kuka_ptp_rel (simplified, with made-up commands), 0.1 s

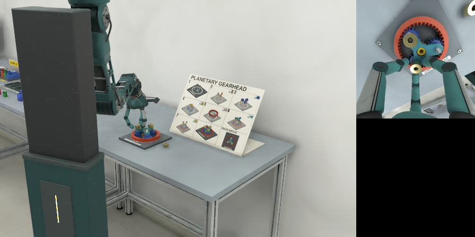R joints -10 12 89 -8 -62 -169, 515 62 66, 1 0 -100, -100 0 -1, 35, tips 0 -26 152, 22 13 153, -22 13 152. Torso joints 822. Base. Camera -1075 -761 745, 88 34 -34, 37 -93 1

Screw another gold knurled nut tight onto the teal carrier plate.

GRIP(34.0)
SET_thumb({thumb_x 0.0, thumb_y 1.6, thumb_z 0.0})
SET_index({index_x -1.7, index_y -1.0, index_z -0.1})
SET_middle({middle_x 1.2, middle_y -0.5, middle_z -0.1})
